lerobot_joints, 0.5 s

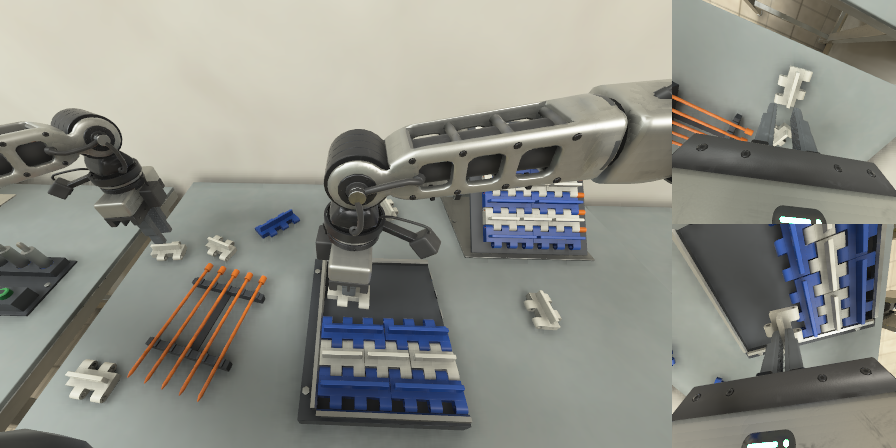R joints 99 10 -102 107 -85 78 3, 336 30 105, 1 0 -100, -100 -6 -1, 5. L joints 79 77 -86 98 -92 83 -55, 409 422 75, 0 -3 -100, 97 26 -1, 21. Torso joints 437. Base. Head 10 45. Camera 120 14 452, 70 12 -71, 17 -99 0
{"right_j1.pos": 99.0, "right_j2.pos": 9.7, "right_j3.pos": -101.7, "right_j4.pos": 107.1, "right_j5.pos": -84.7, "right_j6.pos": 77.6, "right_j7.pos": 2.8, "right_grip.pos": 4, "left_j1.pos": 78.9, "left_j2.pos": 77.3, "left_j3.pos": -85.7, "left_j4.pos": 97.6, "left_j5.pos": -91.8, "left_j6.pos": 83.2, "left_j7.pos": -54.9, "left_grip.pos": 19, "t1.pos": 436.8, "forward.pos": 0.0, "left.pos": 0.0, "turn_left.pos": 0.0, "pan.pos": 9.8, "tilt.pos": 44.9}

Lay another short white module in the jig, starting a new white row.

{"right_j1.pos": 97.7, "right_j2.pos": 8.0, "right_j3.pos": -102.5, "right_j4.pos": 107.2, "right_j5.pos": -85.8, "right_j6.pos": 76.9, "right_j7.pos": 0.1, "right_grip.pos": 0, "left_j1.pos": 76.8, "left_j2.pos": 76.4, "left_j3.pos": -86.8, "left_j4.pos": 93.4, "left_j5.pos": -93.6, "left_j6.pos": 80.7, "left_j7.pos": -57.8, "left_grip.pos": 19, "t1.pos": 436.8, "forward.pos": -0.1, "left.pos": 0.0, "turn_left.pos": 0.0, "pan.pos": 9.8, "tilt.pos": 44.9}
